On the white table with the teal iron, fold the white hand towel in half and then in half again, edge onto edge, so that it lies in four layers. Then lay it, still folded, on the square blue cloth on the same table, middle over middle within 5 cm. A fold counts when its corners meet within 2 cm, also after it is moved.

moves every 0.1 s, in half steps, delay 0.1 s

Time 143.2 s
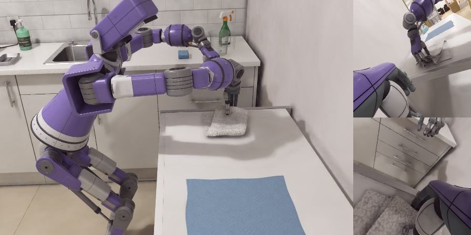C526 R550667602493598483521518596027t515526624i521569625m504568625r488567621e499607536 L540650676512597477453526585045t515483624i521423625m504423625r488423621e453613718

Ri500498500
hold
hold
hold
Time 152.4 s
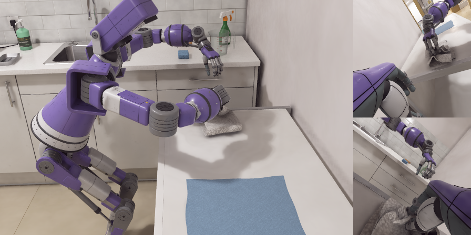C526 R535665602505591540503460591000t513536626i527549625m503553626r488548622e486627506 L540650676512597477453526585045t515483624i521423625m504423625r488423621e453613718

hold
hold
Ri496486494
hold
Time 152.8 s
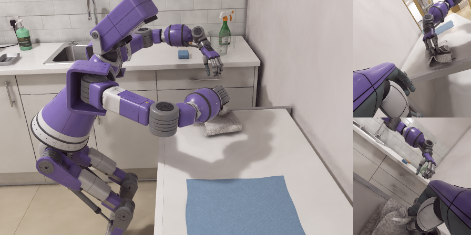C526 R535665602505591540503460591000t510537625i521551626m503553626r488548622e486627506 L540650676512597477453526585045t515483624i521423625m504423625r488423621e453613718

R500492494498500501500
R499476481491498499500e500466494
R499460466483496501500
R500448452478496500500
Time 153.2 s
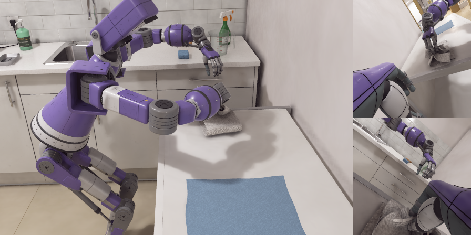C526 R535661598505594535502465594001t508537625i518551626m502554627r487548622e486621504 L540650676512597477453526585045t515483624i521423625m504423625r488423621e453613718

R500448444477496501500
R501446435478496498500
R503448425478494498500
R505450413478494498500e481460480
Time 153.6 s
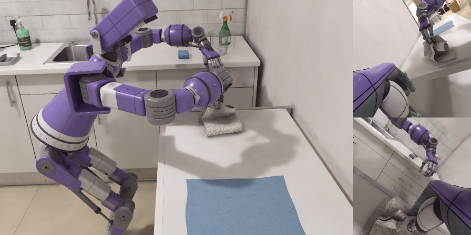C526 R535651584505598520499480598001t508536625i518551626m502554627r487548622e483613501 L540650676512597477453526585045t515483624i521423625m504423625r488423621e453613718

R504456407478494498500e479462481
R505466403478496498500e480466482
R505478403480496498500
R507494402482494499500
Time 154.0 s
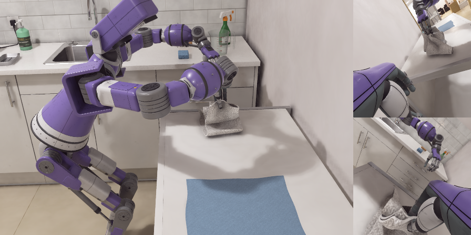C526 R536644564506600505495495600001t508536625i518551626m502554627r487548622e478606497 L539650676512597477453526585045t515483624i521423625m504423625r488423621e453613718

R506504406488494498500
R507516408491496499500
R507524408490496498500e479506481
R507528408488496498500e483500485
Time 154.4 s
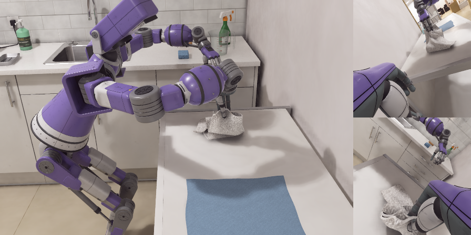C526 R538646544507600499492502600001t508536625i518551626m502554627r487548622e474608492 L540650676512597477453526585045t515483624i521423625m504423625r488423621e453613718

R506530417490496498500
R507536428493496499500
R505540439494498500500
R505544446494500500500
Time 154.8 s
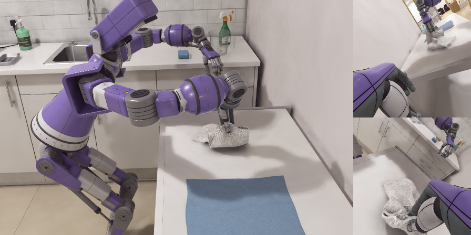C526 R539653529508599494490507599001t508536625i518551626m502553627r487548622e472610490 L540650676512597477453526585045t515483624i521423625m504423625r488423621e453613718

R506546452
R505546455496500500500
R503542462496500500500
R502538469
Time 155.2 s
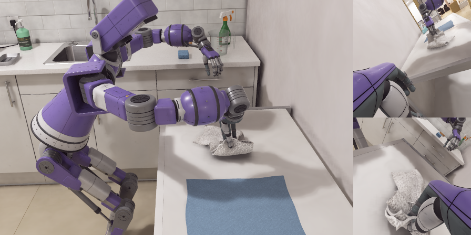C526 R540663519508599491490510599001t508536625i518551626m503554627r487548622e471614489 L540650676512597477453526585045t515483624i521423625m504423625r488423621e453613718

R502530480
R502528484
R502522488
R501514493
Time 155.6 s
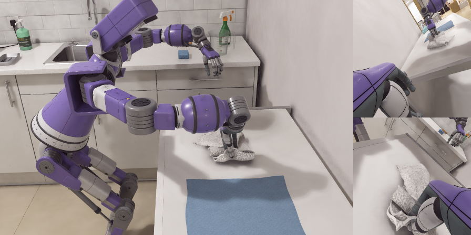C526 R540668516508599491490510599001t508536625i518551626m503553627r487548622e471616489 L540650676512597477453526585045t515483624i521423625m504423625r488423621e453613718

hold
hold
hold
Rt509525491i502487495m502492496r500501500
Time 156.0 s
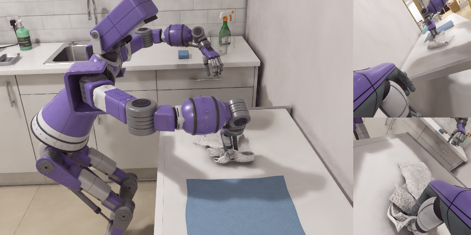C526 R541669515508599490490510599001t508536625i518551626m503553627r487548622e471616489 L539650676512597477453526585045t515483624i521423625m504423625r488423621e453613718

R501502497t508509496i502499499m501504498r499511501e498490501
R500502494t507489499i503519501m501517499r499521501e500492500
R501500491t506481499i501522500m501522499r500523500
R502500488t505478500i501525499m501521500r501516499
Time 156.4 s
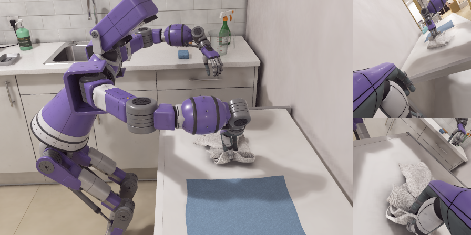C526 R540669514508599490490510599021t514529625i521564626m504566625r486566623e471615489 L539650676512597477453526585045t515483624i521423625m504423625r488423621e453613718

R503498486t501486500i500518498m501516499r501509499
R502498480t500496500i500513498m500510499r501506499
R503498475497500499500i500508498m500506499 Lt500503500i500497500m500497500r500497500
R503500471i500501500r500502500 L499498492502506499500
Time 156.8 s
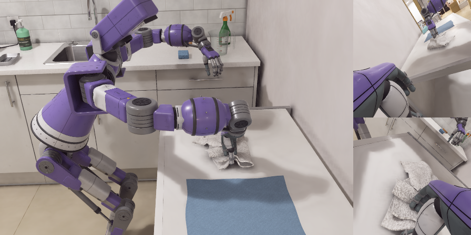C526 R541669510508599490490511599051t515516625i521583624m504583624r488577622e471615489 L540650676512597477453526585046t515484624i521423625m504423625r488422621e453613718

R504500468497500499500i500495502m500496501 L497496482504516500500m500497500r500497500
R503498466496500500500i500494502m500494501 L498494468506526500500
R505498465 L496492460507536501500
R504494468i500498500 L494492455509542501500
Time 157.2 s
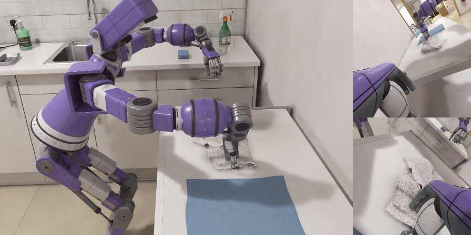C526 R542668503509599488490513599046t515517625i521578626m504578625r488577622e472615490 L539649670509597479469522592051t515486624i521420625m504420625r488419621e458612715

R503492471498500501500 L494492450509544501500
R503484477 L494492448512544502500
R502474484 L494492448512544502500
R501466493 L493492451509544501500
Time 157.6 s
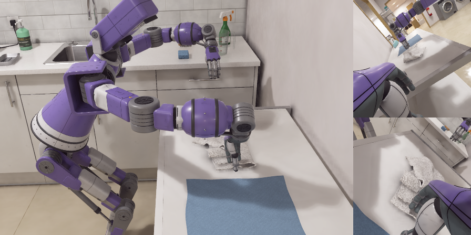C526 R542665498508599487490514599046t515517625i521577625m504577625r488577622e473614491 L537648660502599485499515599051t515486624i521420625m504420625r488419621e469610708

R500462500500502500500t500497500i500503500m500503500r500503500 L493494451509544501500
R499466507500516500500r500504500 L492496449511544500500
R500474511503534501500e474486480 L492498449511542500500
R497478514505548502500e465490473 L491500447508544499500
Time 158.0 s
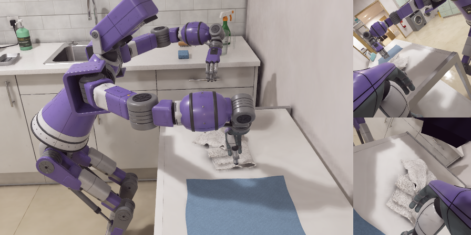C526 R542658499507599487501513599051t515514625i521580625m504580625r488581622e471612489 L535647650498600492530508595051t515486624i521420625m504420625r488419621e479608699

R496480517507552501500e459492469 L491502447506544498500
R494484516506556500500 L490504446504544498500
R494488516507556497500 L488506446503544497500
R493490514508556494500 L488506446503544497500
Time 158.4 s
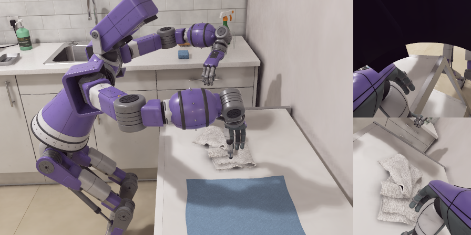C526 R541655503502599489538509592051t515514625i521580625m504580625r488581622e461611483 L533647639498600495558505581051t515486624i521420625m504420625r488419621e486607689

R493492514510558494500 L488510446505546496500
R491494515510558494500 L488510446505546496500
R492498516508556494500 L487512447502544495500
R490498517508556494500 L487512447502544495500
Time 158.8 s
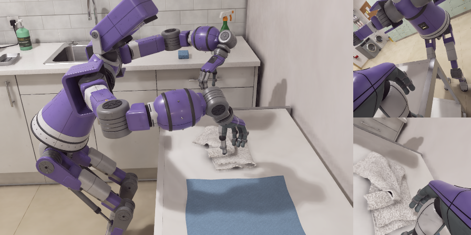C526 R540654506503600494572502570051t515514625i521580625m504580625r488581622e451612477 L531649629500600498581501559051t515486624i521420625m504420625r488419621e492607678

R488500518510556494500 L488512446503546497500e521494441
R488500518510556494500 L488510446503544497500
R488500518509556496500 L488510446503544497500
R490498517509552496500 L489510453503540497500e512488445
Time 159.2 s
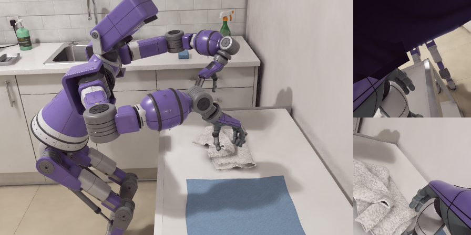C526 R537654510506600499593495536051t515514625i521580625m504580625r488581622e443614475 L528652618503600500595497530051t515486624i521420625m504420625r488419621e496607666

R492500516507544495500 L489510459503534497500e509482453
R494500511505532496500 L494506470501524497500
R496500506504522498500 L497504482501516497500
R499500503 L500502494
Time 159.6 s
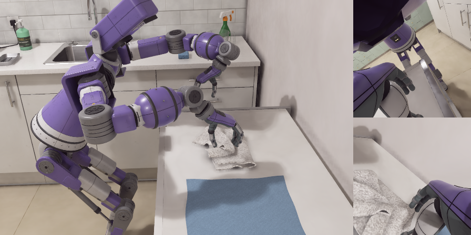C526 R536653512509600501599491512051t515514625i521580625m504580625r488581622e441614474 L527653611505600500599495511051t515486624i521420625m504420625r488419621e497605658

hold
R500500500500500500500
R500500500
hold
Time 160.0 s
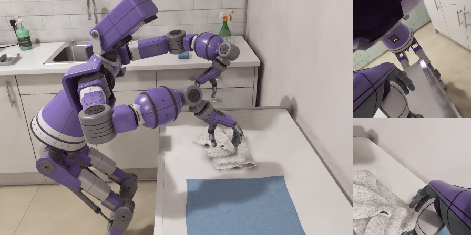C526 R536653512509600501599491511051t515514625i521580625m504580625r488581622e441614474 L527653611505600501599495511051t515486624i521420625m504420625r488419621e497604658

L499500498t500499500r500501500
L496498486499494503500i500501500m500501500
L494496470499486503500
L490494450499476503500
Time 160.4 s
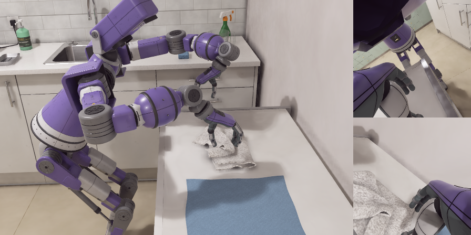C526 R536653512509600501599491511051t515514625i521580625m504580625r488581622e441614474 L526653608504600500599496515050t515485624i521421625m504420625r488420621e497605657

L486494434497468503500m500501500
L483492423496462506500
L482492421498460505500
L482492421498460505500
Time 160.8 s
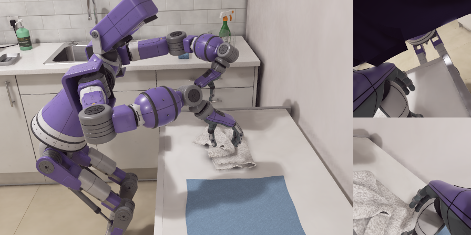C526 R536654512509600501599491511051t515514625i521580625m504580625r488581622e441614474 L523651594501600500592499539049t515485624i521421625m504421625r488420621e498605652

L481492419496460506500
L484494420496460506500
L485498417495460504500
L487506417498462501500
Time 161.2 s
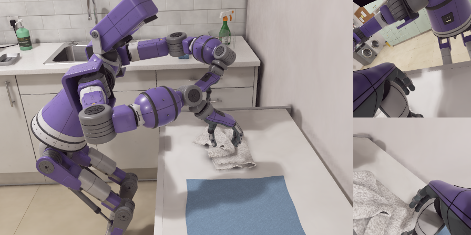C526 R536654512509600501599491511051t515514625i521580625m504580625r488581622e441614474 L519650577497600498577503563049t515485624i521421625m504421625r488420621e498605648

L486512408502462499500
L488522403507466495500
L490528404510470492500
Re500498500 L493528421510476492500e496512443
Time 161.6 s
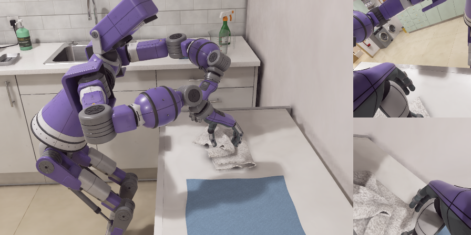C526 R536653512509600501599491511051t515514625i521580625m504580625r488581622e441614474 L517654558500600502560499580049t515485624i521421625m504421625r488420621e497604637

L495520448506484493500e497524462
L500512474502490495500
L501504491
hold
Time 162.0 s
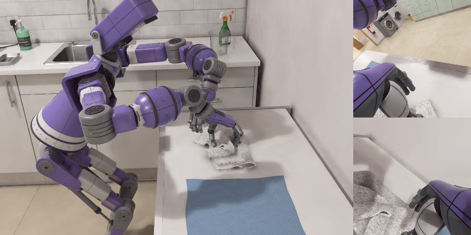C526 R536653512509600501599491511051t515514625i521580625m504580625r488581622e441614474 L516657551503600505552494585049t515485624i521421625m504421625r488420621e497607632

hold
Re498490501 L501518502
L503538501
L502550499
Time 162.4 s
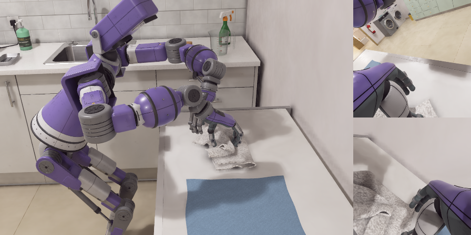C526 R536653512509600501599491511051t515514625i521580625m504580625r488581622e441612474 L517660551503600505553495585049t515485624i521421625m504421625r488420621e497608632

L500554500e503546501
L500542500
L501532502
L500524500
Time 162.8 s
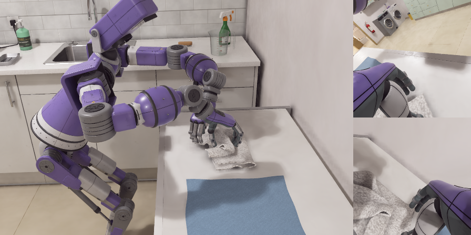C526 R536654512509600501599491511051t515514625i521580625m504580625r488581622e441612474 L517669551503600505553495585049t515485624i521421625m504421625r488420621e497615632

L500522500
L500514500
hold
hold
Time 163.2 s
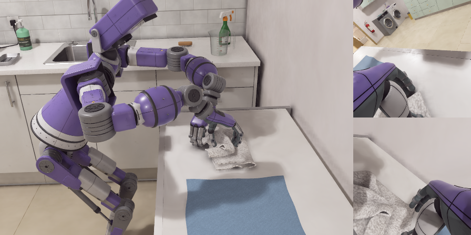C526 R536653512509600501599491511051t515514625i521580625m504580625r488581622e441612474 L517672551503600504553495585049t515486624i521421625m504421625r488420621e497617632

hold
L500504500t500497500i500502500m500502500r500503500
Lt500495500i500505500m500505500r500505500
hold
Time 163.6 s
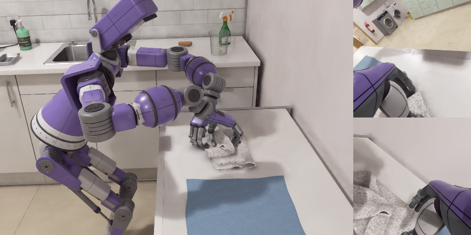C526 R536653512509600501599491511051t515514625i521580625m504580625r488581622e441612474 L517672551503600505553495585047t515485624i521422625m504423625r488423621e497617632

Lt500495500m500505500r500505500
Lt500495500i500504500m500505500r500505500
Li500504500r500505500
Lt500495500m500505500r500505500
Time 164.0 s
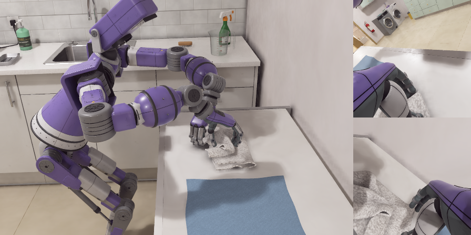C526 R536653512509600501599491511051t515514625i521580625m504580625r488581622e441612474 L517672551503600505553494585039t515483625i521427625m504429625r488429621e497617632

Lt500494500i500504500m500505500r500504500
Li500504500r500504500
Lt500494499m500505500r500504500
Lt500493499i500504500m500505500r500504500
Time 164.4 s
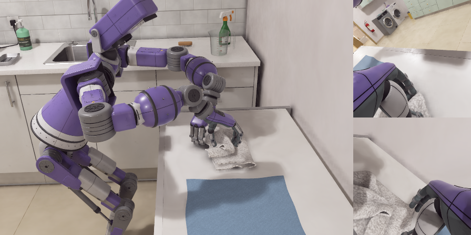C526 R536653512509600501599491511051t515514625i521580625m504580625r488581622e441612474 L517672551503600505552494585033t515481625i521432625m504434625r488434621e497617632

Li500504500m500505500r500504500
Lt501494500m500505500r500504500
Li500504500m500505500r500504500
Lt501494500i500504500m500505500r500505500
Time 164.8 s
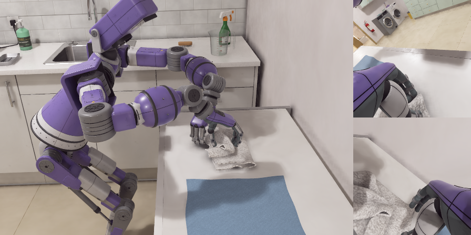C526 R536653512509600501599491511051t515514625i521580625m504580625r488581622e441612474 L517672551503600505552494585024t514478625i521436625m504441625r488439621e497617632

Lt501493500m500505500r500505500
Lt501492500i500504500m500505500r500505500
Lt501498500i500504501m500505500r500505500
Li500504500m500505500r500505500
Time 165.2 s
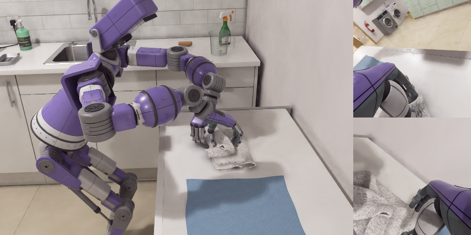C526 R536653512509600501599491511051t515514625i521580625m504580625r488581622e441612474 L517672551504600505552494585016t514475625i521441625m504447625r488444622e497616632

Li500505500m500505500r500505500
Li500506500m500505500r500505500
Li500505500r500505500
Li500506500r500504500
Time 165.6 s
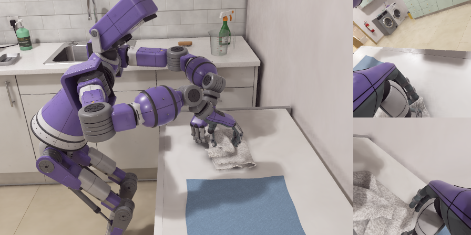C526 R536653512509600501599491511051t515514625i521580625m504580625r488581622e441612474 L517672551503600505553494585011t514475625i521447626m504452626r488450622e497617632

Li500506499
Lt501493499i500502499m500501499
Lt501487498i499504499m500503499
Lt502481496i499506497m500504498
